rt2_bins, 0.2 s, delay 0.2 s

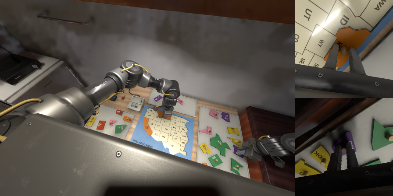R 337 -525 28, 0 0 -100, -92 38 0, 12. L 457 -22 32, 0 0 -100, 95 31 0, 24. Base. Camera 118 19 727, 53 15 -83, 27 -96 0

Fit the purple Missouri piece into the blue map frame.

0 128 128 134 128 128 128 255 128 128 133 128 128 128 199 128 128 128
